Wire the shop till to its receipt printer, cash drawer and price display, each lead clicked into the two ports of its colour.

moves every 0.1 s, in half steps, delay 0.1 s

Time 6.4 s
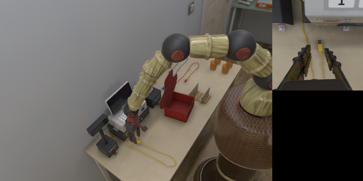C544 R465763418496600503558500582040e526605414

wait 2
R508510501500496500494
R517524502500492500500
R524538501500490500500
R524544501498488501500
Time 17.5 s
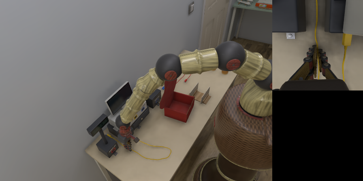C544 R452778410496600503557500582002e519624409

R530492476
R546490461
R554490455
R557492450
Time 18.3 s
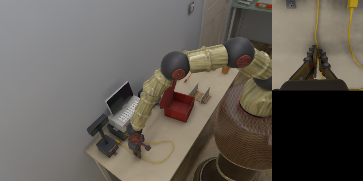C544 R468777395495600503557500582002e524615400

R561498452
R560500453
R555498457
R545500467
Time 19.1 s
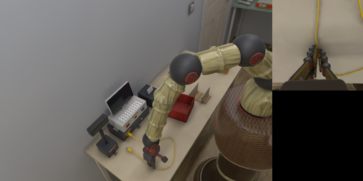C544 R487777380496600503557500582002e530610388

hold
hold
R503496500500500500538
hold
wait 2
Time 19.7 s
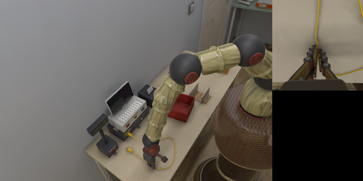C544 R487777380496600503557500582002e530610388

hold
hold
hold
hold
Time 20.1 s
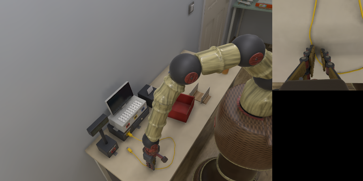C544 R487777380496600503557500582021e530610388

hold
hold
R501496502
R498484507
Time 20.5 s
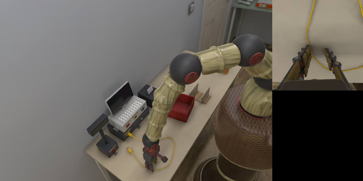C544 R487777380496600503557500582040e530610388

R491470512
R473450524
R458440538500502500500
R440448553500504500500
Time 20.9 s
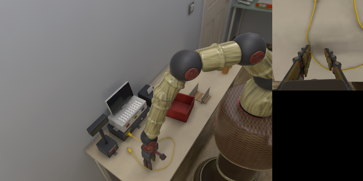C544 R484772382496600503557500582041e530606390

R427468563500504500500
R422484566500504500500
R421488565500506500500
R432490559
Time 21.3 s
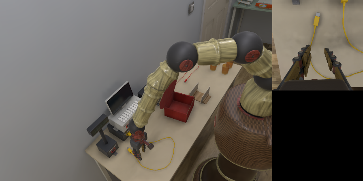C544 R470765394496600502560500580041e527605399

R443490550501504502500
R462492535
R476492521
R493496511
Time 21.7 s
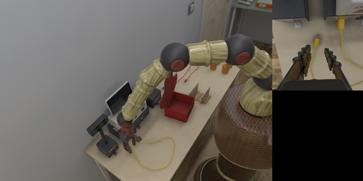C544 R457764404497600503562500578041e524610406

R498496504
hold
hold
R502502499500506500489
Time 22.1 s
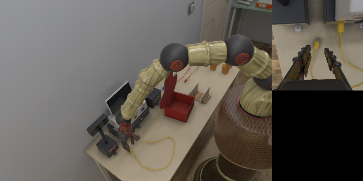C544 R455764405496600503562500578041e523610406

R500510497500514500500
R501522494500524500500
R502530493500530500500
R501530494501528502500
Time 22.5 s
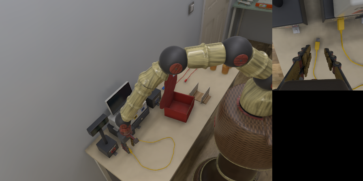C544 R455767404497600504571500570040e522613406

R500526497500520503500
R502524499498510501500
R504526502
R504522502
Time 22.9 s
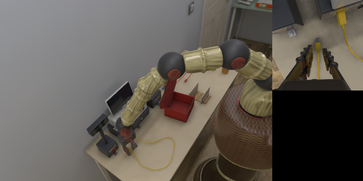C544 R455774403497600504579500561030e521619405

R503516500
R503506500
hold
hold
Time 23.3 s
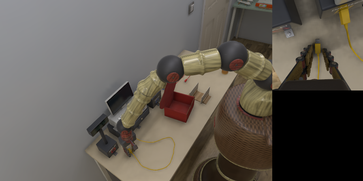C544 R455777403497600504579500561030e520622405

R503496500501500502471
hold
hold
hold
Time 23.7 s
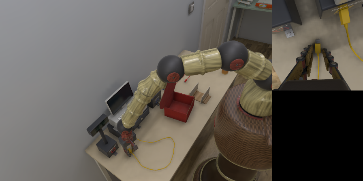C544 R455777403497600504579500561027e520622404

hold
hold
hold
hold
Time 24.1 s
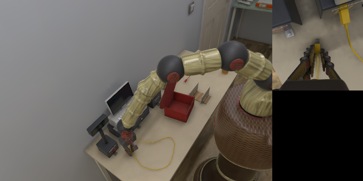C544 R455777403497600504579500561015e520622404

hold
hold
hold
hold
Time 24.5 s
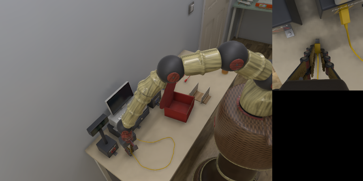C544 R455777403497600504579500561015e520622404

R504482505
R506466511
R515440522500498500500
R528428536499496498500
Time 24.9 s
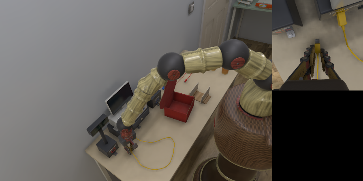C544 R455773404496600504579500561014e521619405

R538422552499492498500
R548430561499488498500
R554440569502482499500
R557450575502476499500
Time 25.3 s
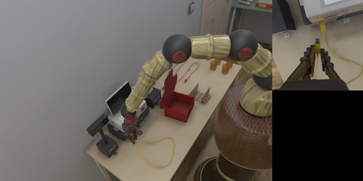C544 R463759415496600503575501566014e527605411

R556464581502478499500
R554478585500482497500
R548488580500488497500
R538492567502492499500
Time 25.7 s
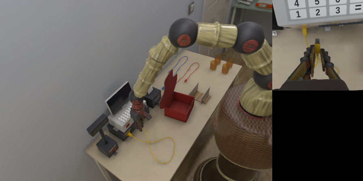C544 R474752432496600503564501577014e533595421

R527494547
R518494529500496500500
R508496514500498500500
hold
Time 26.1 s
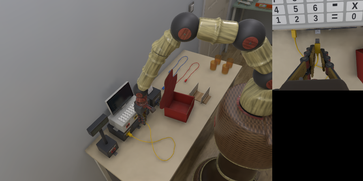C544 R478752441496600503561501579014e536593428

hold
R503496500
R501496502
R492496509501500502500
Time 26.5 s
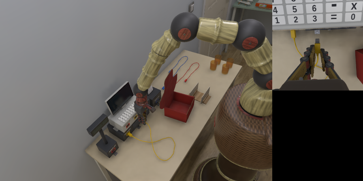C544 R478752441496600503562500579014e536593428

R482496516
R476496521
R478496520
R482496516
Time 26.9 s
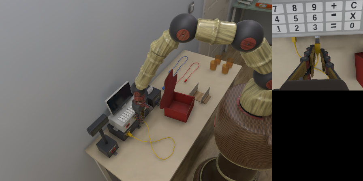C544 R474752444496600503562500579014e535594429

R490496513
R490496510501500502500
R487494513502500503500
R484494515504500505500
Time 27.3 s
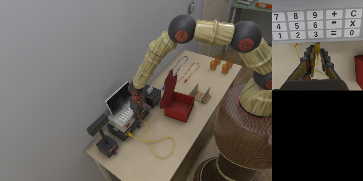C544 R472752446496600503561500579014e534596431

R481492518502500506500
R481492518502500506500
R478492520
R476492521505502506500
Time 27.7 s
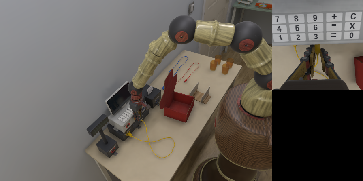C544 R471752446496600503561500579014e534597431

R475492523
hold
hold
R486492514
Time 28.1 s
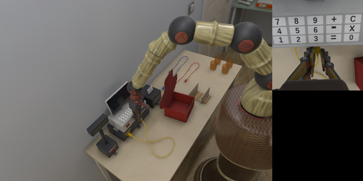C544 R470752447496600504561500579014e533598432

R491494507501502504500
R497494502500502503500
R503496500501502502500
R503496500
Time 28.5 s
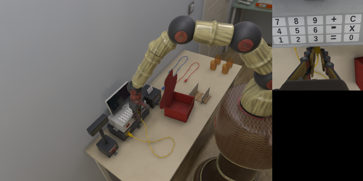C544 R470752447496600503561500579014e533597432

hold
hold
R503496500500500500526
hold
hold
